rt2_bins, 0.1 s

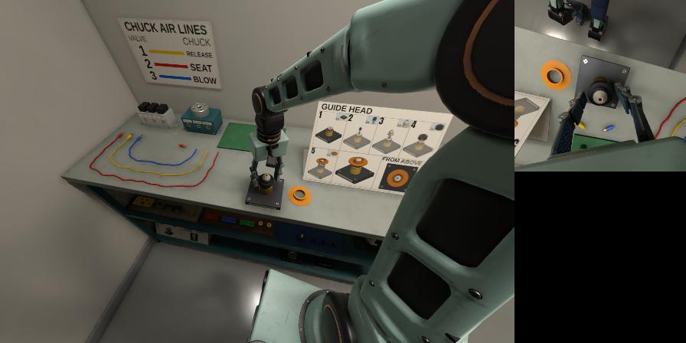R 356 259 95, 1 0 -100, -62 79 -1, 66. Base. Camera -7 161 568, 61 22 -76, 34 -94 0

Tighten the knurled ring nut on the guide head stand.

0 128 128 128 128 128 137 133 128 128 128
